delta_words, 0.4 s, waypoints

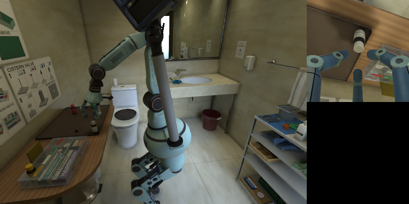R -355 398 717, -26 96 -6, -8 -9 -99, 39, tips 0 -27 147, 23 13 147, -24 14 147. Base. Camera 516, -1 41 91, 100 2 0

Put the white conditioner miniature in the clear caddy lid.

R down 42 tipaway 0t500499500i500500500m499500500
